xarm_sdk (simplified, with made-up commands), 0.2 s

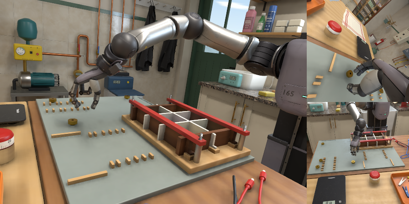R 638 -321 81, -1 -2 -100, 82 -57 0, 32, tips 13 18 104, 20 62 106, 5 63 105, -8 34 55. Base. Camera 803 257 261, -55 -80 -25, -83 54 12
arm.set_servo_cartesian([638.4, -320.9, 81.4, -179.9, 1.1, 55.5])
arm.set_gripper_position(335)
arm.move_thumb(12.8, 18.1, 104.3)
arm.move_index(19.7, 61.9, 105.5)
arm.move_middle(5.2, 62.9, 105.1)
arm.move_ring(-8.5, 33.5, 55.1)
base.move(0.0, 0.0, 0.0)

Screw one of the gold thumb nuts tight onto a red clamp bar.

arm.set_servo_cartesian([667.1, -346.0, 59.1, -180.1, 0.3, 49.9])
arm.set_gripper_position(388)
arm.move_thumb(13.0, 14.5, 104.8)
arm.move_index(19.5, 63.8, 105.8)
arm.move_middle(5.2, 64.1, 105.5)
arm.move_ring(-8.7, 33.6, 55.3)
